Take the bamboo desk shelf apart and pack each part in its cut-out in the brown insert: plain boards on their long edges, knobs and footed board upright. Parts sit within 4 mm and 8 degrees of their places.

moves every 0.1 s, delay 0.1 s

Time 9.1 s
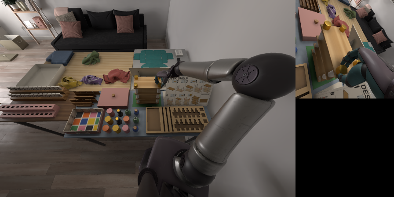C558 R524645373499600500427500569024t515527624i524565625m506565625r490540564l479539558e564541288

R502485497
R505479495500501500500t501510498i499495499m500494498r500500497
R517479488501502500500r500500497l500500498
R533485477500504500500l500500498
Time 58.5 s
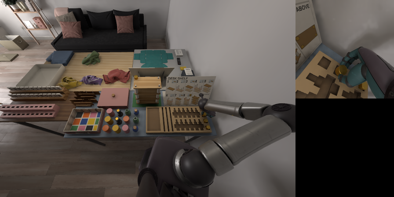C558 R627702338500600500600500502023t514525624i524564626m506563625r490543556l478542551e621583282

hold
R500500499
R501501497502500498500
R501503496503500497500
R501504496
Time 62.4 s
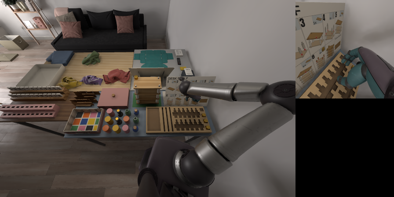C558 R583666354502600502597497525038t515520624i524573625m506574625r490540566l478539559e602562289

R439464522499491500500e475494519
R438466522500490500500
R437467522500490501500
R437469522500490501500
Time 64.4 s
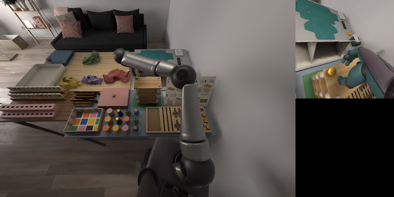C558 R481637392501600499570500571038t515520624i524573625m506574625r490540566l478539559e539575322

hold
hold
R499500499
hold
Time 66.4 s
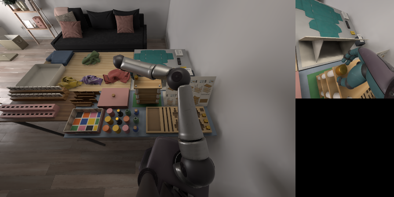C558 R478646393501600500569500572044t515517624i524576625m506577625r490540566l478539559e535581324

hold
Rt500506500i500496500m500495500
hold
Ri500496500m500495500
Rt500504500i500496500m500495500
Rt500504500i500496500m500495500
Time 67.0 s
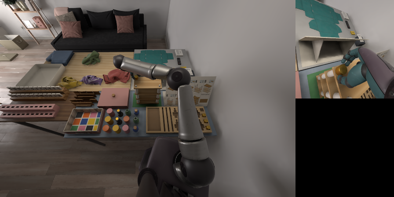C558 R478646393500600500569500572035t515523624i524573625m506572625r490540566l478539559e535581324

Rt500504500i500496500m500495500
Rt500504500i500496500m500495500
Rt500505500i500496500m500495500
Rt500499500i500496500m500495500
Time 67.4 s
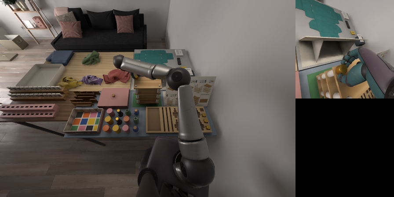C558 R478646393500600500569500572026t515526625i524568625m506566626r490540566l478539559e535581324

Rt500504499i499500500m500499499
Rt501511497i499498499m500497498r500500498l501500498
Rt501517495i499496498m500496497r500500497
R500496498t501515496i499494499m500494498l501501497
R501492498i499493499m500493498r500500497
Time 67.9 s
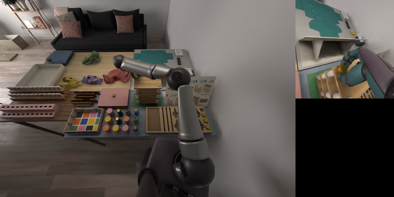C558 R478646393500600500569500572023t515528624i524567625m506565625r490540564l479539558e535581324

R501484498r500500497l500500498
R501477498l500500498
R507468497i499493498m500493497r500500497l500500498
R517459494500501501500
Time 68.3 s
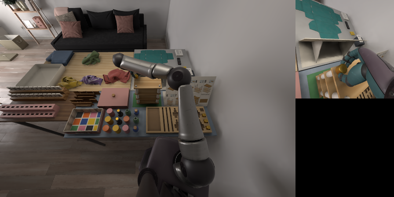C558 R479642393500600500569500572023t515529624i524567626m506565625r490540561l479540555e536579323

R532459489500502501500r500501497l500501498
R549469485500504500500e544474488
R561484481500505500500e554476487
R568500479500505500500r500501498l500501498e558480486
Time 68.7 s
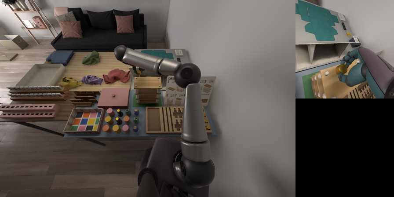C558 R487630391500600500570500571023t515528624i524567625m506564625r490541558l478541553e543571320

R569511478500505500500
R569519478500505500500
R568524478500506500500r499502499
R568527479500506500500
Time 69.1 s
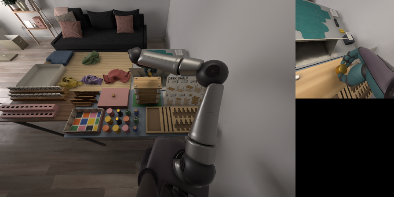C558 R508632385500600501574500567023t515528624i524567625m506564625r490542556l478542551e562565315

R567528479500507500500
R567529479499507500500
R566530479499507499500e540499481
R566531479499508499500e539501481
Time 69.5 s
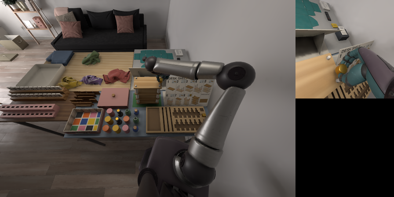C558 R529641379500600501579500561023t515528624i524567625m506564625r490543556l478542551e576562308

R566531479500509500500e537503481
R566531479500510500500
R565531479500510500500
R565532480500510500500
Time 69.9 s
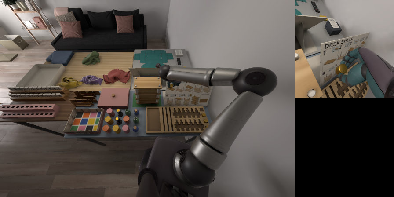C558 R550652373500600500584500554023t515528624i524567625m506564625r489543556l478542551e588563302

R565533480500511500500
R565534480500512500500
R564534480500512500500e528513484
R564534480500513500500e527515485
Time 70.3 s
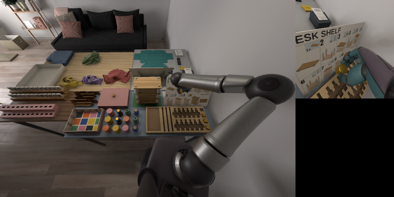C558 R571662367500600500590500544023t515528624i524567625m506564625r489543556l478542551e597564297

R564534480500513500500e526516486
R563534480500514500500e525517488
R563535480500514499500e524519489
R563536480500514499500
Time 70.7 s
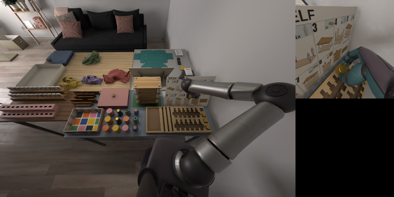C558 R591673362499600500595500530023t515528624i524567625m506564625r489543556l478542551e606569292

R562538480500514500500
R561539481500514500500
R557541482500514500500
R552543483500513499500
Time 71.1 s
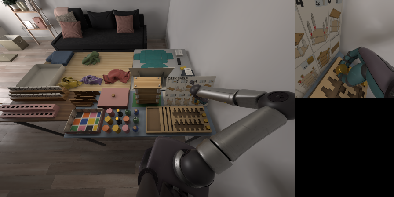C558 R611685356500600500599500515023t515528624i524567625m506564625r489543556l478542551e613576289

R542541486500510499500e517532499
R529536490
R517527494501504500500
hold
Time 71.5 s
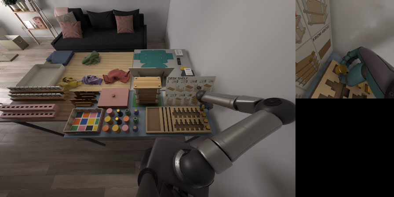C558 R625699352500600500600500503023t515528624i524567625m506564625r489543556l478542551e618585288

hold
hold
R500500499t500513497
hold
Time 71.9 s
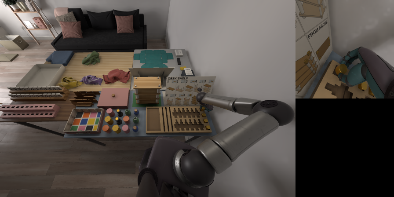C558 R627703351500600500600500501023t515528624i524567625m506564625r489543556l478542551e619588289

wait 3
R499500500
hold
hold
R499499500
hold
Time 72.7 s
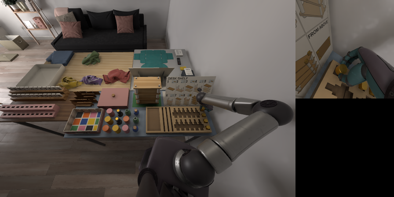C558 R627703351500600500600500501023t515528624i524567625m506564625r489543556l478542551e619589289

hold
R499500499500500499500
R498502498501500498500
R498504497
R498506497
R499506498
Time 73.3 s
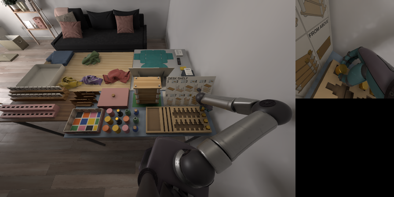C558 R627704351501600501600499501023t515528624i524567625m506564625r489543556l478542551e619589289

R499507499
R500507499
R500506499
hold
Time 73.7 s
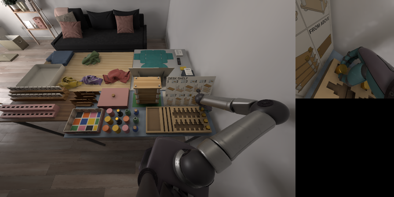C558 R627706351501600501600499501023t515528624i524567625m506564625r489543556l478542551e619590290

hold
hold
Rt501511497i500495498m499495498
Rt500504499i500498499m500498499
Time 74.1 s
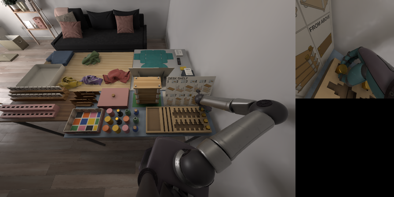C558 R627707351501600501600499501023t515528624i524567625m506564625r489543556l478542551e619591291

Rt500499500i500501500m500501500
Rt500497500i499503500m501503500
R499500499t500495500i500505500m500505500
Rt500493500i500507500m500508500r500499502l500500502
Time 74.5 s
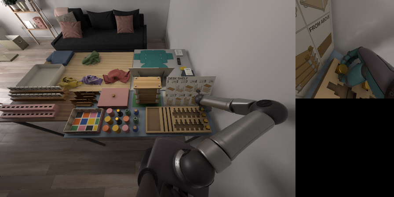C558 R627707351501600501600499501027t515526624i524569625m506567625r489543556l478542551e619591291

Rt500493500i500504500m500506500r500498506l501498505
Rt500493500r500498504l501497505
R499499499i500499500r500499507l501498505
R499490500t501496500r500499505l500500503
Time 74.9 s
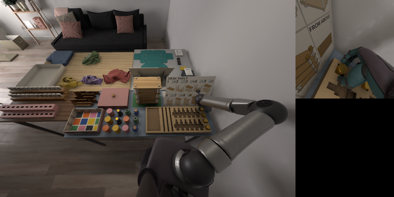C558 R627707351501600501600499501039t515519624i524574625m506573625r490541561l478540555e619591291

R499478500t501498500l500500503
R496462500501501501500t500502500
R490450501503503503500t500503500r500500501
R480443503506505506500e495463478
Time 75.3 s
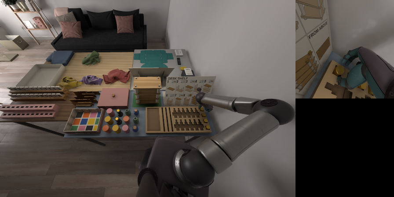C558 R626700351501600502600499501041t515518624i524573625m506574625r490540565l478539559e618587289

R471441506509508509500l501500501e494465477
R462446508511510512500t500501500e495470478
R457453510513512513500e495475482
R453462510514513515500e496482485
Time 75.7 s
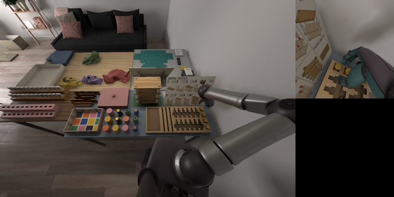C558 R617682354492599512599509492039t515520624i524573625m507574625r490540566l479539560e617575282

R452469511514514515500e497487488
R452474510514514516500e498491491
R452477510514514516500e499493493
R451480509515514516500e500495494
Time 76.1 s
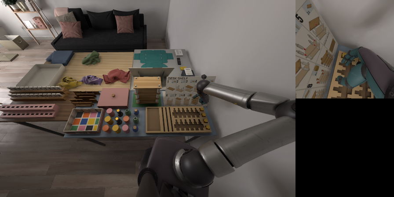C558 R601671358479593529594527480038t515520624i524573625m507574625r490540566l479539560e616570278

R451482508515514515500
R451483506515514515500
R450483504515514515500
R449484503515513516500
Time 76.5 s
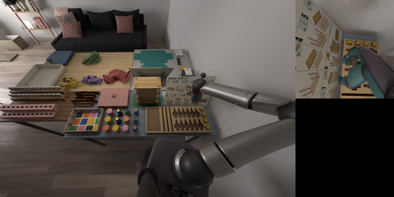C558 R585666362470583548584546472038t515520624i524573625m507574625r490540566l479539560e615568276

R449485501515513516500
R449485499514513516500
R448486497514514516500e496497503
R448487496514514516500e495497506
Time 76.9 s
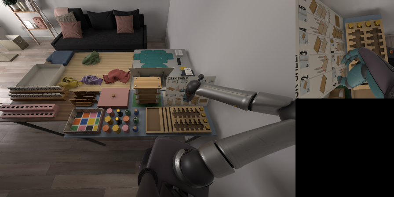C558 R569660363466568565570564469038t515520624i524573625m507574625r490540566l479539560e614566276

R447487494515514516500e493498510
R446488493515514516500e491498514
R446488491515514515500e490500518
R446489489515514516500
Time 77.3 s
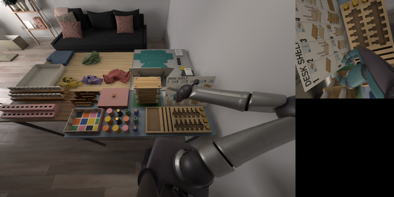C558 R554656362467553578555578471038t515520624i524573625m507574625r490540566l479539560e612565279

R446489487515514516500
R445490486515514516500
R444491485515514516500
R443492486515514516500
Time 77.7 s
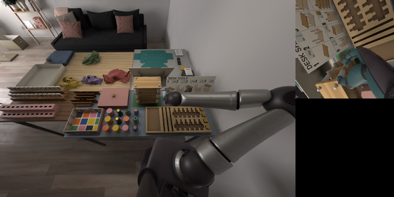C558 R535652359473532591535591478038t515520624i524573625m507574625r490540566l479539560e607566287

R444493487515514516500e465524556
R444495491515514516500e456527560
R444498495515514516500e447530560
R446503504514513515500e442533556
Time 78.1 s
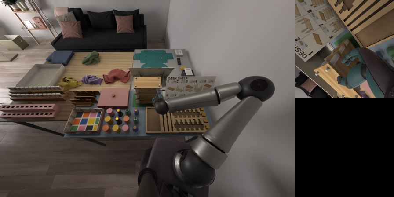C558 R518649356484513598516598490038t515520624i524573625m507574625r490540566l479539560e597573304

R450510512513512514500
R463514519510509510500
R477516521507506507500
R490512516
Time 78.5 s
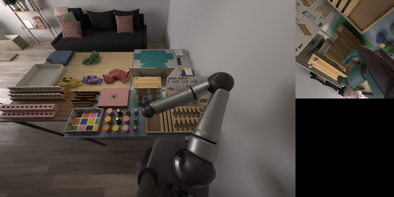C558 R504651359495499600503600501038t515520624i524573625m507574625r490540566l479539560e580584320

R496507509
hold
hold
R500500499
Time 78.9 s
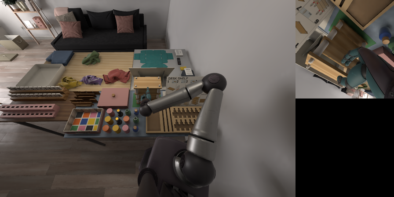C558 R501654363498496600500600504038t515520624i524573625m507574625r490540566l479539560e576588323

hold
hold
hold
R501499498
hold
R502499498
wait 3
